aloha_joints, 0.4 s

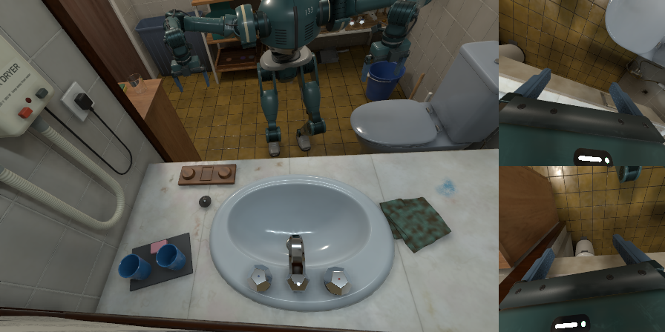R joints 40 106 -25 110 107 -100 13, 306 -483 183, 0 0 -100, 0 100 0, 110. L joints 115 44 -98 89 107 -99 44, 490 239 201, 0 0 -100, 0 100 0, 110. Torso joints 285. Base. Camera 1213 -248 787, -58 -6 -81, 11 98 -15
[1.999, 0.775, -1.719, 1.548, 1.873, -1.731, 0.775, 1.00, 0.693, 1.848, -0.433, 1.916, 1.870, -1.754, 0.224, 1.00, 0.285, 0.000, 0.000, 0.000]

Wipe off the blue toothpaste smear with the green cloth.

[1.991, 0.778, -1.718, 1.554, 1.867, -1.725, 0.777, 1.00, 0.690, 1.854, -0.447, 1.922, 1.869, -1.737, 0.222, 1.00, 0.325, 0.000, 0.000, 0.000]
